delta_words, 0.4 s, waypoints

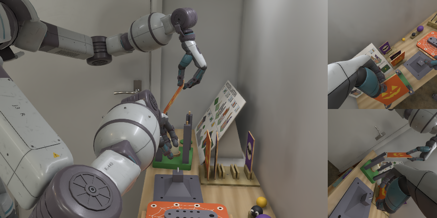R 29 429 1030, 45 88 14, 8 -20 98, 40, tips 21 28 153, 30 88 155, 5 88 155. L 85 261 1297, -43 90 5, -89 -43 12, 0, tips 22 -47 153, 30 -67 154, 6 -66 155. Base. Camera 1414, 1 27 96, 100 -2 0

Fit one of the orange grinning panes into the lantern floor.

R right 0 tipaway 0 close 1i500500500m500499500 L left 4 down 16 tipnear 1 cw 3 tipright 1t502484494i499511496m500506497 B500500500
